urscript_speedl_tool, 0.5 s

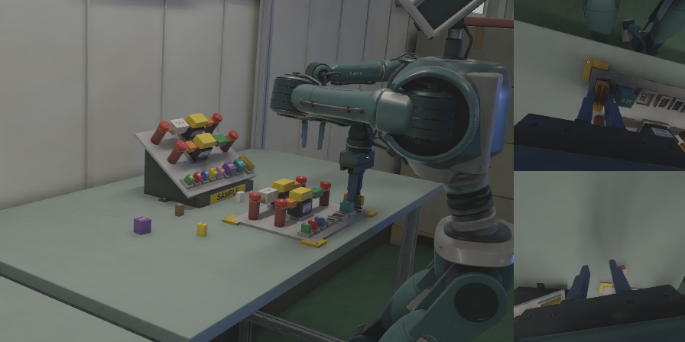R 187 353 1815, 0 100 0, 97 0 -26, 36. L 281 433 1565, -1 100 0, -54 -1 -84, 19. Base. Camera 480, 2 24 97, 100 -7 0

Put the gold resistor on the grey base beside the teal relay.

speedl(in_tool([0.000, 0.000, 0.000, 0.00, 0.00, 0.00]), a=5) # right
rq_move(172) # right
speedl(in_tool([0.000, -0.001, 0.019, 0.00, 0.00, 0.00]), a=5) # left
rq_move(254) # left
set_base([0.000, 0.000, 0.000])
